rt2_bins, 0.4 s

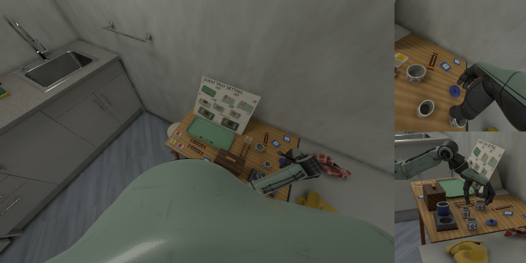R 252 -568 109, -1 2 -100, 55 -84 -2, 63, tips 19 15 149, 31 97 150, 8 97 150, -13 48 80. Base. Camera 97 -13 858, 51 -10 -85, -18 -98 0

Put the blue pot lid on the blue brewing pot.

0 142 85 98 127 127 133 114 128 128 128 128 128 128 128 128 128 128 128 128 128 128 128
